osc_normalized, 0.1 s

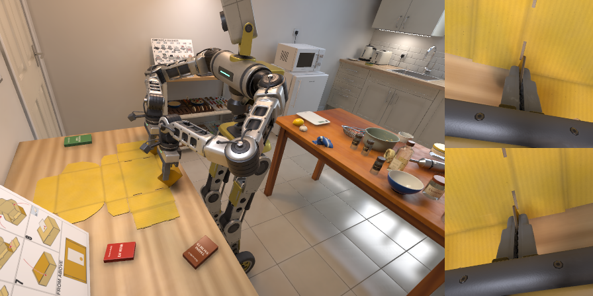R 401 -81 908, 14 -4 -99, 0 -100 4, 2. L 402 140 909, 13 3 -99, -2 -100 -4, 2. Base. Camera 578 805 1466, -44 -73 -53, -88 47 10

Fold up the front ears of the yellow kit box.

[-0.003, -0.013, -0.008, 0.005, 0.111, -0.003, 1.00, -0.001, -0.014, -0.008, 0.003, 0.114, -0.002, 1.00, 0.000, 0.000, 0.000]
